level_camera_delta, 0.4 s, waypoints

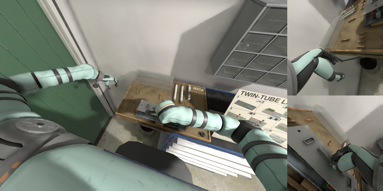R 111 498 275, 2 100 3, 31 -4 95, 0, tips 14 35 102, 20 45 104, 5 45 104. L -221 503 468, 1 100 0, -80 0 -60, 37, tips 13 -14 105, 20 -64 105, 6 -64 105. Base. Head 18 52. Camera 1561, 0 79 61, 100 0 0

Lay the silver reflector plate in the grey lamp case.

R501501500504500498500t505531480i496482490m499484489 L500500500500500500501t500500500i500500500m500500500 B500500500 E500500
